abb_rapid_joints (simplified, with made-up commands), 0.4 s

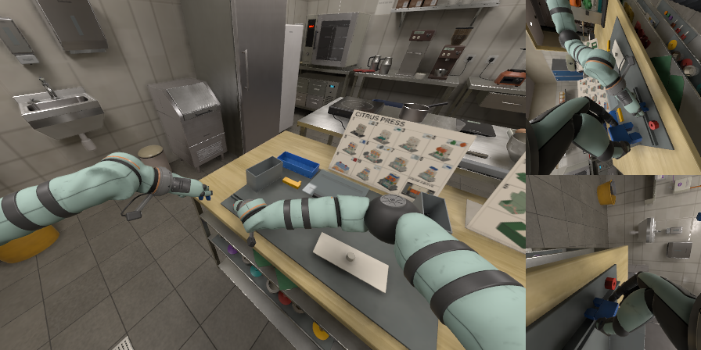R joints 85 21 -87 84 43 -68 50, 574 70 43, 56 -31 -77, 48 88 0, 19, tips 13 16 105, 13 58 106, 5 37 62. L joints 54 77 -39 121 96 -51 -34, 510 192 192, 64 0 -77, 0 100 0, 17, tips 13 -19 104, 13 -59 105, 5 -38 52. Torso joints 232. Base. Camera 157 5 548, 78 3 -63, 3 -100 0
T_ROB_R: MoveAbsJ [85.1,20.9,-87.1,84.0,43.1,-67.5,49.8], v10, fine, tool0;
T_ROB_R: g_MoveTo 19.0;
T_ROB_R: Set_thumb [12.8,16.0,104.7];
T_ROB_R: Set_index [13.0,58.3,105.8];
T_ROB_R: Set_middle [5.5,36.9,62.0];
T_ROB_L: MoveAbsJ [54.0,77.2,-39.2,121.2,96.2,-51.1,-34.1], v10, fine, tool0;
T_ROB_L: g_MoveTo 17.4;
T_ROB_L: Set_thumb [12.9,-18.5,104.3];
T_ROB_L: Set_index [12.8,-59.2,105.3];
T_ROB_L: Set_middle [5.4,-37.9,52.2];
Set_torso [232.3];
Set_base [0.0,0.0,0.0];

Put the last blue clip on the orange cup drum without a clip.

T_ROB_R: MoveAbsJ [85.8,21.4,-86.6,84.9,44.2,-68.2,49.6], v20, fine, tool0;
T_ROB_R: g_MoveTo 2.6;
T_ROB_R: Set_thumb [13.9,37.8,98.6];
T_ROB_R: Set_index [15.4,37.9,98.7];
T_ROB_R: Set_middle [5.5,37.0,56.9];
T_ROB_L: g_MoveTo 2.7;
T_ROB_L: Set_thumb [14.7,-37.0,99.2];
T_ROB_L: Set_index [15.9,-39.5,99.2];
T_ROB_L: Set_middle [5.4,-37.9,52.1];
Set_base [0.1,0.1,0.0];
